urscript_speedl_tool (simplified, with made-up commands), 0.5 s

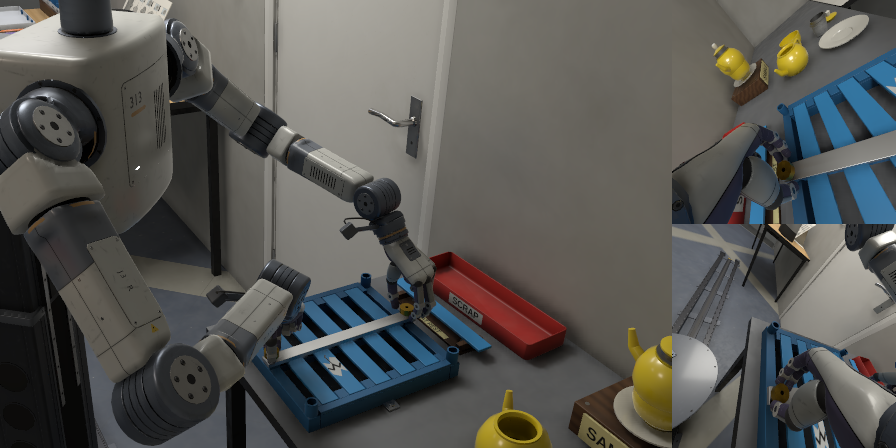R -75 841 1106, 1 100 -1, -8 1 100, 19, tips 16 28 124, 23 63 125, 5 62 124, -10 42 56, -22 42 51. L 175 842 1257, 0 100 1, -73 0 69, 35, tips 15 -22 125, 24 -71 125, 6 -72 125, -10 -40 66, -21 -39 60. Base. Camera 1663, 2 47 88, 100 -5 0

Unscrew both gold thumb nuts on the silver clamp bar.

right: speedl(in_tool([0.002, 0.000, -0.001, -0.01, -0.02, -1.63]), a=5)
right: rq_move(244)
right: set_thumb([-0.004, 0.000, 0.001])
right: set_index([0.000, 0.000, 0.000])
right: set_middle([0.000, 0.000, 0.000])
right: set_ring([0.000, 0.000, 0.000])
right: set_little([0.000, 0.000, 0.000])
left: speedl(in_tool([-0.001, 0.000, 0.000, 0.00, 0.00, 1.63]), a=5)
left: rq_move(163)
left: set_thumb([0.000, 0.000, 0.000])
left: set_index([0.000, 0.000, 0.000])
left: set_middle([0.000, 0.000, 0.000])
left: set_ring([0.000, 0.000, 0.000])
left: set_little([0.000, 0.000, 0.000])
set_base([0.000, 0.000, 0.000])
